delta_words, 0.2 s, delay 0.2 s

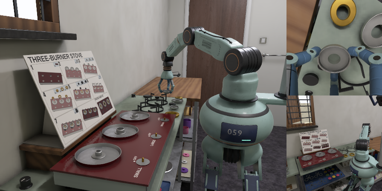R 173 342 1631, -1 100 0, -34 0 -94, 62, tips 0 -39 146, 33 20 146, -34 19 146. Base. Camera 408, 0 23 97, 100 0 0

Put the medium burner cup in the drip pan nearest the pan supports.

R left 39 up 37 near 76 tipaway 0 close 15t500513497i483490495m517491495 B500500500
